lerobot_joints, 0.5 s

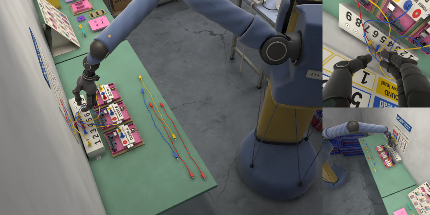R joints 28 125 -67 85 -37 17 14, 292 -1156 186, 22 -35 -91, 50 84 -20, 21, tips 0 -23 177, 15 20 179, -15 21 178. Torso joints 608. Base. Camera 1211 -521 1375, -61 -15 -78, -14 99 -8
{"j1.pos": 28.1, "j2.pos": 124.6, "j3.pos": -67.3, "j4.pos": 85.0, "j5.pos": -37.0, "j6.pos": 16.6, "j7.pos": 14.3, "grip.pos": 14, "thumb_x.pos": 0.0, "thumb_y.pos": -22.8, "thumb_z.pos": 176.9, "index_x.pos": 15.2, "index_y.pos": 20.5, "index_z.pos": 178.5, "middle_x.pos": -15.2, "middle_y.pos": 20.8, "middle_z.pos": 178.2, "t1.pos": 607.8, "forward.pos": 0.0, "left.pos": 0.0, "turn_left.pos": 0.0}

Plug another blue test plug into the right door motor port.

{"j1.pos": 28.2, "j2.pos": 124.7, "j3.pos": -67.4, "j4.pos": 85.0, "j5.pos": -37.0, "j6.pos": 16.7, "j7.pos": 14.3, "grip.pos": 13, "thumb_x.pos": 0.0, "thumb_y.pos": -22.6, "thumb_z.pos": 176.8, "index_x.pos": 15.2, "index_y.pos": 20.3, "index_z.pos": 178.6, "middle_x.pos": -15.2, "middle_y.pos": 21.3, "middle_z.pos": 178.3, "t1.pos": 607.8, "forward.pos": 0.0, "left.pos": 0.0, "turn_left.pos": 0.0}
